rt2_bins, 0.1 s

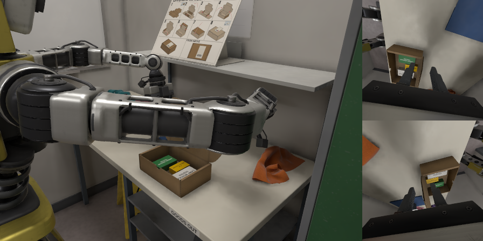R 534 -220 157, -3 54 -84, -100 -1 3, 40. L 532 89 174, -2 -24 -97, 100 0 -2, 40. Base. Camera -61 -666 550, 62 68 -39, 74 -68 0

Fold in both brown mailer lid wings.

0 128 128 129 129 129 129 227 128 128 128 128 128 128 227 128 128 128
